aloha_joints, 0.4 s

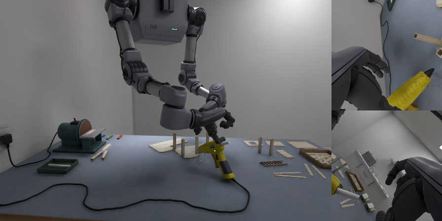R joints 20 -4 63 80 -73 -115, 527 5 194, 37 63 -68, -8 76 65, 32, tips 15 14 112, 24 78 111, 5 43 74, -11 40 66, -27 38 59. L joints -15 0 89 -124 61 43, 358 52 150, 57 -18 -80, 22 97 -6, 71, tips 15 -4 124, 24 -90 126, 5 -90 126, -15 -90 122, -37 -90 109. Torso joints 639. Base. Camera 980 -514 400, -85 49 -19, 50 87 0
[-0.269, -0.005, 1.561, -2.162, 1.070, 0.744, 0.74, 0.015, -0.004, 0.124, 0.024, -0.090, 0.126, 0.005, -0.090, 0.126, -0.015, -0.090, 0.122, -0.037, -0.090, 0.109, 0.341, -0.062, 1.093, 1.388, -1.270, -2.007, 0.33, 0.015, 0.014, 0.112, 0.024, 0.078, 0.111, 0.005, 0.043, 0.074, -0.011, 0.040, 0.066, -0.027, 0.038, 0.059, 0.639, 0.000, 0.000, 0.000]

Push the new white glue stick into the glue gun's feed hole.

[-0.371, 0.033, 1.776, -2.172, 1.131, 0.851, 1.00, 0.015, 0.012, 0.123, 0.026, -0.106, 0.124, 0.005, -0.106, 0.125, -0.016, -0.105, 0.122, -0.040, -0.102, 0.104, 0.438, -0.033, 1.093, 1.348, -1.393, -2.031, 0.56, 0.015, -0.003, 0.124, 0.025, 0.092, 0.126, 0.005, 0.043, 0.074, -0.012, 0.040, 0.066, -0.027, 0.038, 0.058, 0.639, 0.000, 0.000, 0.000]
